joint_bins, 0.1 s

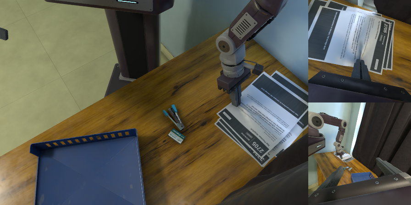R joints 32 45 98 60 95 3, 423 -151 409, 9 97 -24, 88 4 47, 110. L joints 60 77 120 -5 -41 -4, 245 484 17, 25 32 -91, 79 -61 0, 2. Torso joints 758. Camera 692 286 792, -45 -11 -89, -19 98 -3

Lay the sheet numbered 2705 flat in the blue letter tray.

128 128 128 128 128 128 255 128 126 130 128 128 128 7 128
